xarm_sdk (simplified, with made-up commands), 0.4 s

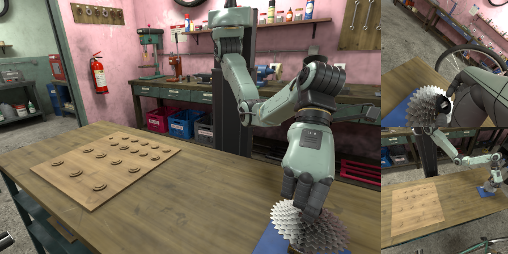R 772 311 138, 1 -1 -100, 98 -18 2, 25, tips 22 26 129, 22 87 130, 8 54 83, -13 48 75. Base. Camera 1150 226 450, -86 -36 -37, -37 93 -5
arm.set_servo_cartesian([771.6, 310.5, 138.2, 179.1, 0.5, 79.8])
arm.set_gripper_position(187)
arm.move_thumb(22.2, 25.7, 128.9)
arm.move_index(22.2, 86.6, 130.3)
arm.move_middle(8.3, 53.6, 82.9)
arm.move_ring(-13.4, 48.5, 74.8)
base.move(0.0, 0.0, 0.0)

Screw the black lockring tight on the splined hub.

arm.set_servo_cartesian([774.9, 310.9, 138.6, 178.8, 0.1, 117.6])
arm.move_thumb(22.3, 25.6, 128.9)
arm.move_index(22.3, 86.4, 130.3)
arm.move_middle(8.3, 52.5, 88.5)
arm.move_ring(-13.4, 48.5, 79.2)
